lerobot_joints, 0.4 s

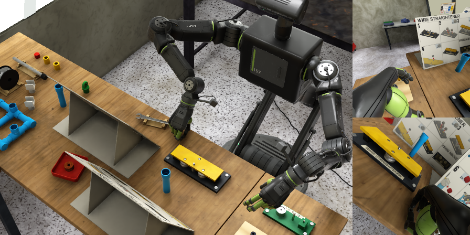R joints 106 44 -114 120 -125 63 -97, 483 -140 -4, 1 1 -100, 100 9 1, 2, tips 18 34 105, 19 58 107, 7 43 72, -10 40 63, -21 39 57. L joints 66 37 -21 71 66 -85 23, 629 283 134, 0 -53 -85, -100 -1 1, 75, tips 15 -2 125, 24 -92 126, 6 -92 126, -10 -40 66, -21 -39 59. Torso joints 316. Base. Camera 1489 669 1497, -52 -44 -73, -63 78 -2
{"right_j1.pos": 106.3, "right_j2.pos": 44.3, "right_j3.pos": -114.2, "right_j4.pos": 119.7, "right_j5.pos": -125.0, "right_j6.pos": 62.7, "right_j7.pos": -97.3, "right_grip.pos": 2, "right_thumb_x.pos": 17.9, "right_thumb_y.pos": 34.2, "right_thumb_z.pos": 105.3, "right_index_x.pos": 18.6, "right_index_y.pos": 58.2, "right_index_z.pos": 107.2, "right_middle_x.pos": 6.6, "right_middle_y.pos": 43.5, "right_middle_z.pos": 71.5, "right_ring_x.pos": -9.8, "right_ring_y.pos": 39.9, "right_ring_z.pos": 63.4, "right_little_x.pos": -20.8, "right_little_y.pos": 39.1, "right_little_z.pos": 57.2, "left_j1.pos": 65.6, "left_j2.pos": 37.1, "left_j3.pos": -20.7, "left_j4.pos": 70.8, "left_j5.pos": 66.4, "left_j6.pos": -85.0, "left_j7.pos": 23.1, "left_grip.pos": 78, "left_thumb_x.pos": 14.8, "left_thumb_y.pos": -1.8, "left_thumb_z.pos": 124.6, "left_index_x.pos": 23.8, "left_index_y.pos": -91.5, "left_index_z.pos": 125.7, "left_middle_x.pos": 5.9, "left_middle_y.pos": -92.4, "left_middle_z.pos": 125.9, "left_ring_x.pos": -10.0, "left_ring_y.pos": -40.5, "left_ring_z.pos": 66.2, "left_little_x.pos": -21.0, "left_little_y.pos": -38.9, "left_little_z.pos": 59.3, "t1.pos": 316.5, "forward.pos": 0.0, "left.pos": 0.0, "turn_left.pos": 0.0}

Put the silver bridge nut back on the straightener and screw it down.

{"right_j1.pos": 108.7, "right_j2.pos": 44.6, "right_j3.pos": -112.8, "right_j4.pos": 119.8, "right_j5.pos": -121.3, "right_j6.pos": 63.9, "right_j7.pos": -99.3, "right_grip.pos": 0, "right_thumb_x.pos": 17.8, "right_thumb_y.pos": 39.9, "right_thumb_z.pos": 103.4, "right_index_x.pos": 18.7, "right_index_y.pos": 52.1, "right_index_z.pos": 105.2, "right_middle_x.pos": 6.6, "right_middle_y.pos": 43.5, "right_middle_z.pos": 66.6, "right_ring_x.pos": -9.7, "right_ring_y.pos": 39.9, "right_ring_z.pos": 58.7, "right_little_x.pos": -20.7, "right_little_y.pos": 39.9, "right_little_z.pos": 53.7, "left_j1.pos": 65.6, "left_j2.pos": 37.1, "left_j3.pos": -20.7, "left_j4.pos": 70.8, "left_j5.pos": 66.4, "left_j6.pos": -85.0, "left_j7.pos": 23.1, "left_grip.pos": 78, "left_thumb_x.pos": 14.9, "left_thumb_y.pos": -2.2, "left_thumb_z.pos": 124.6, "left_index_x.pos": 23.8, "left_index_y.pos": -91.3, "left_index_z.pos": 125.7, "left_middle_x.pos": 5.9, "left_middle_y.pos": -92.5, "left_middle_z.pos": 125.8, "left_ring_x.pos": -10.1, "left_ring_y.pos": -40.5, "left_ring_z.pos": 66.2, "left_little_x.pos": -20.7, "left_little_y.pos": -39.0, "left_little_z.pos": 59.4, "t1.pos": 316.5, "forward.pos": -0.1, "left.pos": 0.0, "turn_left.pos": 0.0}
